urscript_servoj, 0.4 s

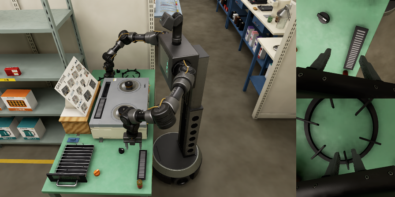R joints 80 47 -119 74 -51 -6 -13, 544 -485 884, 10 -11 -99, -74 -67 0, 30. L joints 98 58 -123 109 -64 -5 36, 445 423 995, 1 1 -100, -97 23 -1, 74. Torso joints 886. Base. Camera 491 1264 2120, -14 -75 -65, -98 21 -4
servoj([1.3878, 0.8205, -2.0791, 1.2885, -0.8862, -0.1004, -0.2229]) # right
rq_move(186) # right
servoj([1.7056, 1.0125, -2.1417, 1.9080, -1.1155, -0.0938, 0.6227]) # left
rq_move(84) # left
set_torso([0.886])
set_base([0.000, 0.000, 0.0000])

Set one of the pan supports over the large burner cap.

servoj([1.3862, 0.8185, -2.0795, 1.2843, -0.8847, -0.0984, -0.2245]) # right
servoj([1.5527, 1.1463, -2.1093, 1.8548, -1.0352, -0.1644, 0.4146]) # left
set_base([0.000, 0.000, -0.0004])
